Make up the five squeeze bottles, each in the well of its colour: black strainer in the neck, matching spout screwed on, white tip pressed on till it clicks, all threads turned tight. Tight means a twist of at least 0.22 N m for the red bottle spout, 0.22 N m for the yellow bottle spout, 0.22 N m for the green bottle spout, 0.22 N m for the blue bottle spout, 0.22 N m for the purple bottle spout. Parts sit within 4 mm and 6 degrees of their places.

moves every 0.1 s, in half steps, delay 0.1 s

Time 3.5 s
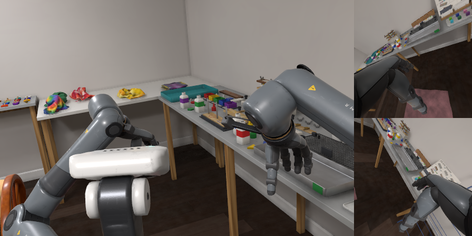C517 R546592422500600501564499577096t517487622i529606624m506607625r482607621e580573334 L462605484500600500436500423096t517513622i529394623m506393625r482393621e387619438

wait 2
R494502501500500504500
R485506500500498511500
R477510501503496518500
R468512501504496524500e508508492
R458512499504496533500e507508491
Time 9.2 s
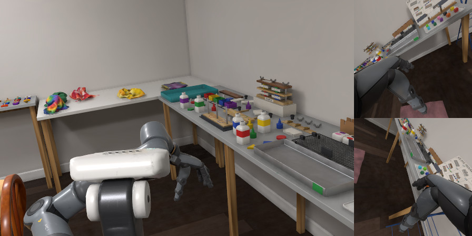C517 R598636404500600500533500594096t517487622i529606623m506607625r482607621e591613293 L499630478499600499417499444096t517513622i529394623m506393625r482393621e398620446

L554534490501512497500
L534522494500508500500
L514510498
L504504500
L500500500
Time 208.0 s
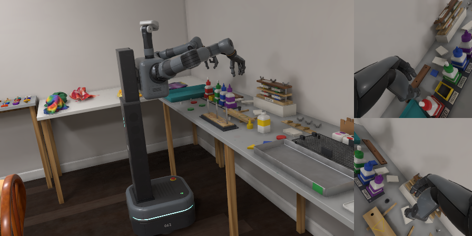C517 R582599790501600500577500564044t517517623i526577625m506577624r487540567e508559703 L549604901500600500400500506032t516477623i526429625m506429625r487460567e443580936

R510506498 B487500511
R517512495 L518508497
L517506499
hold
hold
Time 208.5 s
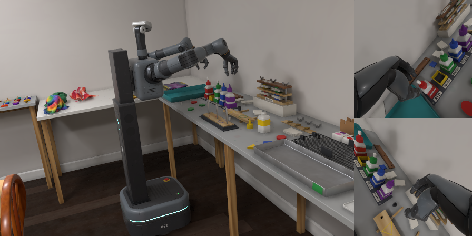C517 R576600796501600500574500568044t517517623i526577625m506577624r487540567e506559704 L537604904500600500400500500032t516477623i526429625m506429625r487460567e429580934

hold
hold
hold
R506506484t500497500i500504500m500504500 L511504484
R506510465500502500500t500491500i501509500m500509500 L515504465
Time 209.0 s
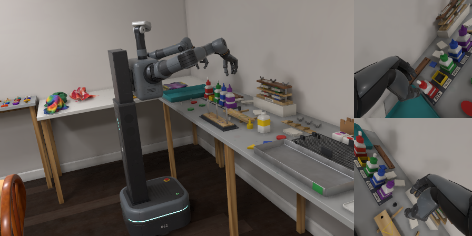C517 R575599796501600500573499568044t517517623i526577625m506577624r487540567e506558705 L536604904500600500400500500032t516477623i526429625m506429625r487460567e429580934

R514518433500506500500t500489500i501511500m500511500 L530508434
R524530405500508500500 L547514408500498500500
R531536386500508500500 L559520389
R532538377500508500500m500501500 L561520380500498500500
R531536375500508500500 L559520379
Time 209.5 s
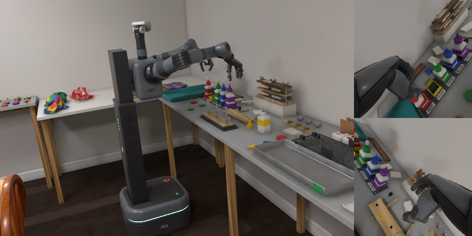C517 R580606774501600499577499564066t517506623i527588625m506588624r487540567e494558697 L547607882499600500400499499032t516477623i526429625m506429625r487460567e453588929

R529536376500508500500 L557520381501498497500
R530538378500510500500 L558520383499496498500
R531538380500510500500 L559520385e589500429
R531538380498508501500 L559520385500498500500
R530536378498508501500 L558520383
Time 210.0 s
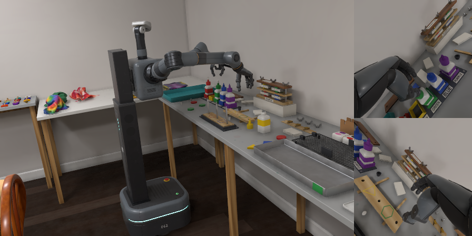C517 R588615744501600500582499558066t516505623i527588625m506588624r487540567e487558694 L561612854499600500400499497032t516477623i526429625m506429625r487460567e474591915

R530538378500508500500 L557518386499498498500
R531536380500510500500 L555518391
R529536381498510501500 L547520408499498498500
R529536385498508501500 L538526427
R525530402500506500500 L532548443e521506443
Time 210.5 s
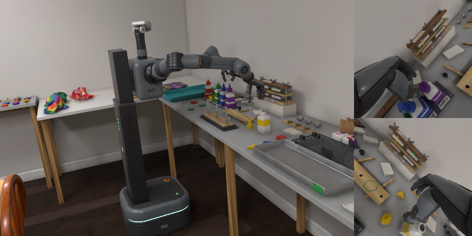C517 R596625712500600500586500551066t517505623i527588625m506588624r487540567e490560695 L576617824499600501400500495032t516477623i526429625m506429625r487460567e492590890

R519524424500506500500 L528574449499498498500e513520449
R512514447 L525598452e508534448
R506508469497502499500 L524608455e502540449
R504502485 L521600463
R500500496 L516582471
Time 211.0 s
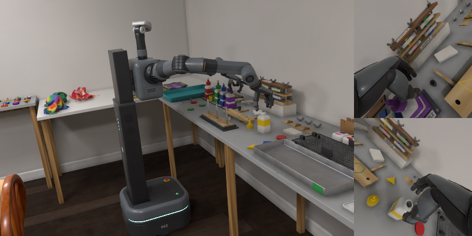C517 R601631693500600500588500548066t517505623i527588625m506588624r487540567e497564697 L584640808500600501400500494032t516477623i526429625m506429625r487460567e496597872

L510556483
L505536491
L503516497
R500498500
L500500500
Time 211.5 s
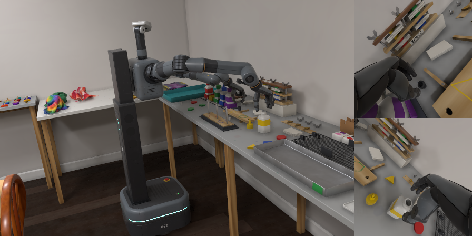C517 R601631692501600500588500548066t517505623i527588625m506588624r487540567e497564697 L587651804500600501400500494032t516477623i526429625m506429625r487460567e496601867

hold
R500502500 L498502501
R499518503500502500500 L501510497
R499538503 L504520494
R499556503e518508505 L503532492
R500566500t500504500i500497500m500497500 L502538495t500497500i500504500m500503500
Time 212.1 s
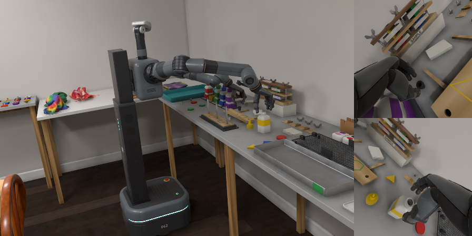C517 R601636693501600500588500547066t517505623i527588625m506588624r487540567e499565697 L587654804500600500400500494032t516477623i526429625m506429625r487460567e495602865

R501552502t500507500i499495500m500495500 L501532497t500495500i499506500m500505500
R497534499 L500518500i499506500m500505500
R498514501t500505500i500495500m500495500 L498506501t500496500i499507500m500505500
Rt500505500i500495500m500495500 Lt500496500i499507499m500505500
Ri500495500m500495500 L500500500i499507499m500505500
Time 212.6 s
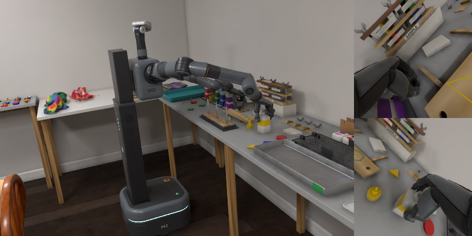C517 R601646693500600500588500547055t517512623i527583625m506583624r487540567e501567698 L587660803500600500400500494021t516473623i525436625m506435625r487460567e495604863

Rt500504500i500495500m500495500 Lt501500500i500502500m500501500
Rt501500500i500499500m500500501 Lt501495499i500503499m500501499r500500499
Rt501505500i500499500m500499500r500500499 Lt501491497i500504498m500502498r500500497
Rt501509499i500497499m500497499r500500497 Lt501488497i500506498m500504498
R500496500t500511499i500496500m500496499 Lr500500497
